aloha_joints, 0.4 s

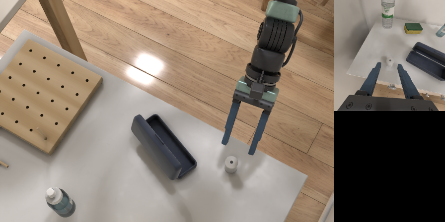R joints 62 -57 -59 87 115 18 14, 389 325 72, 70 9 -71, 12 -99 0, 48. Torso joints 755. Camera 769 470 1177, -31 -26 -92, -51 86 -7
[1.090, -0.990, -1.026, 1.517, 2.013, 0.312, 0.244, 0.60, 0.755]

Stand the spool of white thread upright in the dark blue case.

[1.212, -0.905, -1.091, 1.348, 1.921, 0.287, 0.364, 0.60, 0.756]
